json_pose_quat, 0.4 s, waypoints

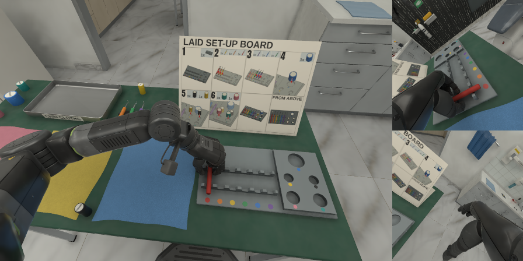R 409 -456 265, 0 0 -100, 100 0 0, 96, tips 15 -12 123, 21 106 124, 4 106 125, -13 107 122, -28 104 102. L 328 -7 29, -5 -1 -100, -6 100 -1, 13, tips 15 -27 125, 15 -65 126, 7 -44 74, -10 -40 66, -21 -39 59. Base. Head 6 49. Camera 92 6 517, 62 7 -78, 10 -100 -1
{"right": {"position": [0.409, -0.456, 0.265], "rotation": [0.000, 0.707, 0.707, 0.002], "gripper": 0.096, "thumb": [0.015, -0.012, 0.123], "index": [0.021, 0.106, 0.124], "middle": [0.004, 0.106, 0.125], "ring": [-0.013, 0.107, 0.122], "little": [-0.028, 0.104, 0.102]}, "left": {"position": [0.328, -0.007, 0.029], "rotation": [0.027, 0.032, -0.999, 0.004], "gripper": 0.013, "thumb": [0.015, -0.027, 0.125], "index": [0.015, -0.065, 0.126], "middle": [0.007, -0.044, 0.074], "ring": [-0.010, -0.040, 0.066], "little": [-0.021, -0.039, 0.059]}, "base": [0.000, 0.000, 0.000], "head": [0.098, 0.850]}

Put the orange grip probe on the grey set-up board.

{"left": {"position": [0.348, 0.042, 0.060], "gripper": 0.009, "thumb": [0.015, -0.030, 0.124], "index": [0.015, -0.064, 0.126], "little": [-0.022, -0.039, 0.059]}, "head": [0.101, 0.849]}
